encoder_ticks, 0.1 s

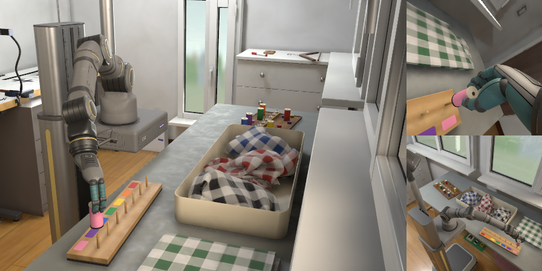R joints 79 56 15 60 5 28 -28, 314 -580 132, 1 -4 -100, 65 -76 4, 22, tips 13 21 105, 20 54 105, 5 56 105. Torso joints 554. Base. Camera 778 -1299 580, -28 90 -32, 95 30 2
2945,2685,2219,2730,2102,2371,1724,22,13,21,105,20,54,105,5,56,105,554,0,0,2048

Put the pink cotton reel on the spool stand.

2944,2699,2218,2732,2101,2354,1720,7,14,38,100,19,47,103,5,49,102,554,0,0,2048
